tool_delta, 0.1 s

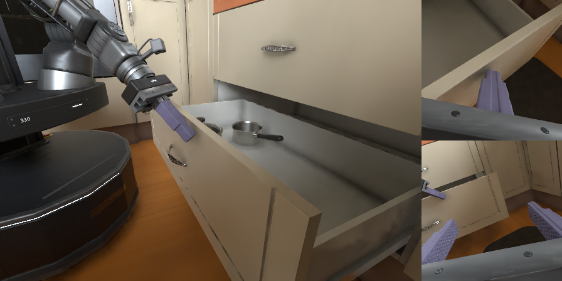R -429 159 94, 98 7 20, 19 8 -98, 110. L -51 173 427, 65 70 -30, -42 0 -91, 0. Camera 400, 0 40 92, 100 1 0

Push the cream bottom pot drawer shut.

R500500499500500500500 L525455525514503488500
